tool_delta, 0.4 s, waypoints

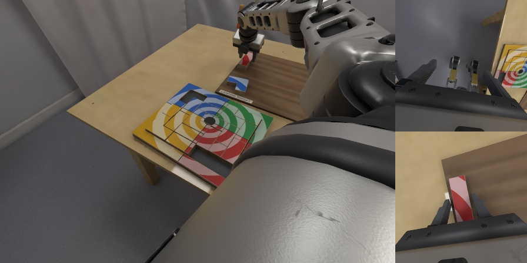R 222 391 734, 25 88 41, 85 0 -53, 51. L -327 123 87, 0 100 0, 70 0 72, 110. Base. Head -46 52. Camera 1190, 0 78 62, 100 0 0

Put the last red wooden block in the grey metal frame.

R500500500500500500450 L500500500 B500500500 E501500
